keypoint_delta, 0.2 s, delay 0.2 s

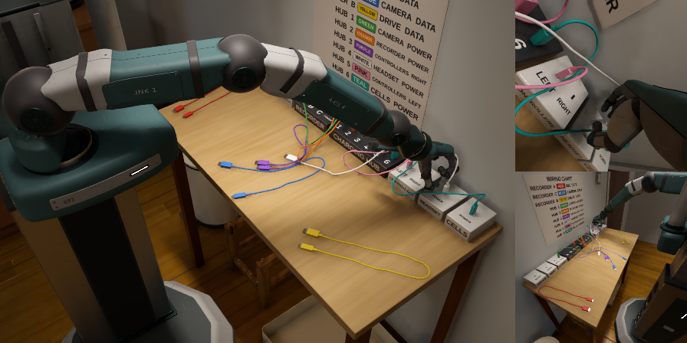R 386 838 832, 30 91 -28, 80 -8 59, 12, tips 17 28 107, 17 67 107, 6 43 73. Base. Camera 897, -3 68 73, 100 5 0

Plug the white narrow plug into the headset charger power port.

R481444486488506509498503509t500499499i500501500m500501502 B500500500
